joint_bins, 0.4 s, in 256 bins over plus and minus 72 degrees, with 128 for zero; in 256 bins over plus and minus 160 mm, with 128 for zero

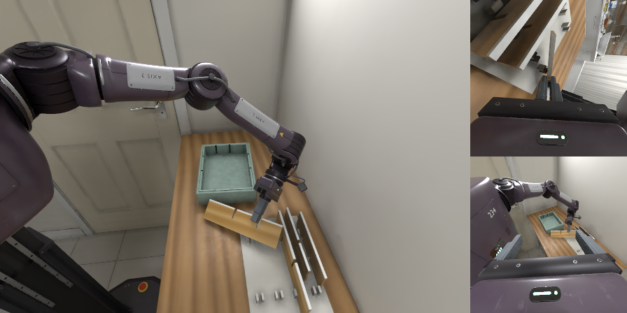R joints 51 68 -13 135 -55 46 -90, 317 -63 516, -10 92 -38, 99 11 0, 110. L joints 73 49 -124 44 -61 78 -111, 440 374 67, -15 -81 -57, -19 -54 82, 5. Torso joints 837. Base. Camera 547 5 635, -32 69 -64, 92 40 -2

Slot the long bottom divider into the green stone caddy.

127 128 129 128 128 128 128 255 139 144 140 148 112 110 135 0 128 128 128 128
